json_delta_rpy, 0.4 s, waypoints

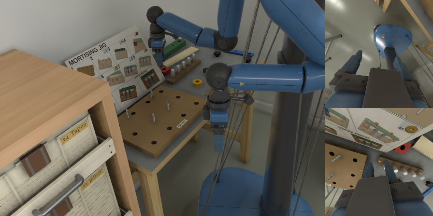R 408 -313 922, 0 0 -100, 0 -100 0, 34. L 139 216 925, 0 0 -100, 0 -100 0, 94. Base. Camera 137 976 1596, 18 -79 -58, -98 -15 -11

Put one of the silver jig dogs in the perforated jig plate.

{"right": {"position": {"x": -48.4, "y": -19.7, "z": -35.4}, "rotation": {"roll": -0.2, "pitch": 0.3, "yaw": 15.2}}, "left": {"position": {"x": 0.4, "y": 0.0, "z": -0.4}}, "base": {"forward": 0.2, "left": -0.1, "turn_left": 0.0}}
